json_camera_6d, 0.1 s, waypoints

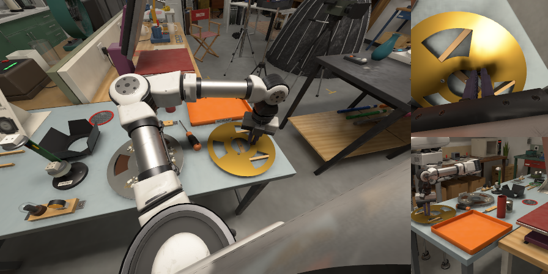R 185 15 546, 0 65 76, 95 23 -20, 8. Base. Camera 454, 0 -65 -76
{"arm": {"position": [0.185, 0.015, 0.546], "rotation": [0.302, -0.727, 0.617, 0.953, 0.228, -0.199], "gripper": 0.008}, "base": [0.000, 0.000, 0.000]}

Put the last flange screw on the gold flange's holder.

{"arm": {"position": [0.185, 0.016, 0.547], "rotation": [0.303, -0.727, 0.616, 0.953, 0.228, -0.199], "gripper": 0.022}, "base": [0.000, 0.000, 0.000]}
